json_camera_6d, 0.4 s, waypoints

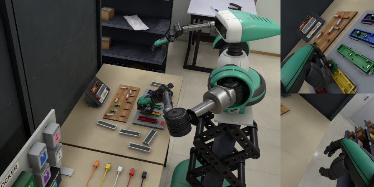R 121 -248 2087, -5 82 57, -97 -18 16, 40, tips 15 20 125, 24 75 126, 7 75 125, -10 41 66, -21 39 60. L 26 98 1747, -10 79 60, 84 40 -38, 8, tips 18 -30 107, 18 -64 108, 6 -43 74, -10 -40 66, -21 -40 58. Base. Camera 1946, 6 -82 -57
{"right": {"position": [0.121, -0.248, 2.087], "rotation": [-0.234, 0.546, -0.805, -0.971, -0.175, 0.163], "gripper": 0.040, "thumb": [0.015, 0.020, 0.125], "index": [0.024, 0.075, 0.126], "middle": [0.007, 0.075, 0.125], "ring": [-0.010, 0.041, 0.066], "little": [-0.021, 0.039, 0.060]}, "left": {"position": [0.026, 0.098, 1.747], "rotation": [0.538, -0.467, 0.702, 0.837, 0.396, -0.377], "gripper": 0.008, "thumb": [0.018, -0.030, 0.107], "index": [0.018, -0.064, 0.108], "middle": [0.006, -0.043, 0.074], "ring": [-0.010, -0.040, 0.066], "little": [-0.021, -0.040, 0.058]}, "base": [0.000, 0.000, 0.000]}

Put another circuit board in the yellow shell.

{"right": {"position": [0.121, -0.248, 2.087], "rotation": [-0.231, 0.546, -0.805, -0.971, -0.175, 0.160], "gripper": 0.040, "thumb": [0.015, 0.020, 0.125], "index": [0.024, 0.074, 0.126], "middle": [0.007, 0.074, 0.126], "ring": [-0.010, 0.041, 0.066], "little": [-0.021, 0.039, 0.060]}, "left": {"position": [0.030, 0.097, 1.750], "rotation": [0.505, -0.503, 0.702, 0.860, 0.365, -0.357], "gripper": 0.011, "thumb": [0.018, -0.028, 0.107], "index": [0.018, -0.066, 0.108], "middle": [0.006, -0.044, 0.074], "ring": [-0.010, -0.040, 0.066], "little": [-0.022, -0.039, 0.059]}, "base": [0.000, 0.001, 0.000]}
